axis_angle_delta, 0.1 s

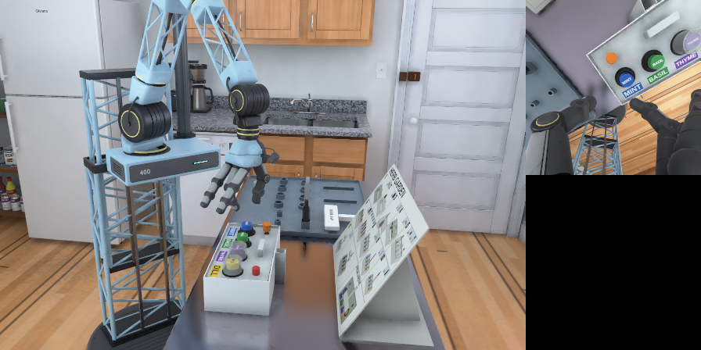R 574 77 1076, 2 -4 -100, 22 -98 5, 57, tips 0 -41 175, 30 124 157, 0 39 178, -30 125 157. Camera 1557 -573 1538, -77 55 -31, 58 81 1

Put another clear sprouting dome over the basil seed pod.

position: -4.4 3.7 -0.4; rotation: 0.33 0.93 0.16 0.4; gripper: 5.7; thumb: 0.0 0.0 0.0; index: 0.0 0.0 0.0; middle: 0.0 0.0 0.0; ring: 0.0 0.0 0.0
